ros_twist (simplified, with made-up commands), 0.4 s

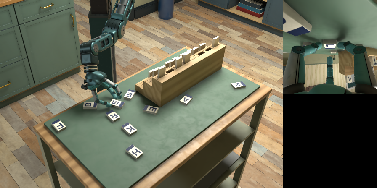R -2 -621 893, 66 -26 -71, 65 67 35, 50, tips 0 -34 152, 29 17 153, -29 17 153. Base. Camera 135 -1668 1776, -1 78 -63, 100 1 0

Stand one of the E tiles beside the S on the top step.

twist: {linear: {x: -0.005, y: 0.002, z: 0.000}, angular: {x: 0.00, y: 0.00, z: 0.00}}
gripper: {position: 0.021}
thumb: {thumb_x: 0.000, thumb_y: 0.042, thumb_z: 0.000}
index: {index_x: -0.034, index_y: -0.021, index_z: -0.002}
middle: {middle_x: 0.034, middle_y: -0.021, middle_z: -0.002}
cmd_vel: {linear: {x: 0.000, y: 0.000}, angular: {z: 0.000}}
